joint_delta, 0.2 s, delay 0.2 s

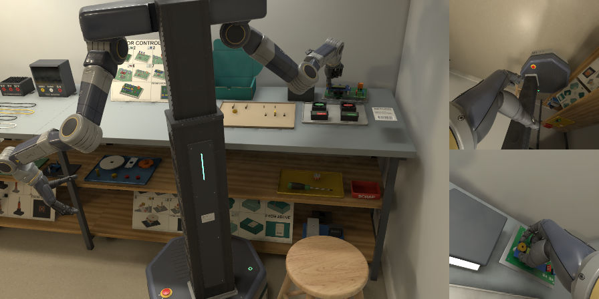R joints -76 -54 120 61 58 -58 -21, 295 -727 865, 2 0 -100, 80 -60 2, 12, tips 9 29 124, 21 67 125, 7 44 66, -10 42 59, -22 41 53. L joints -36 -52 76 69 67 -100 56, 25 425 748, 26 -89 -38, 48 -23 85, 96, tips 15 12 123, 21 -106 124, 4 -106 125, -13 -107 122, -28 -104 102. Torso joints 600. Base. Camera -1228 220 1545, 83 -24 -50, -30 -95 -6

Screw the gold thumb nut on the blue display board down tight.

R500500500499500500499488t499516500i503484498m500500502r500500502l500500501 L501500500501500500500500 B500500500
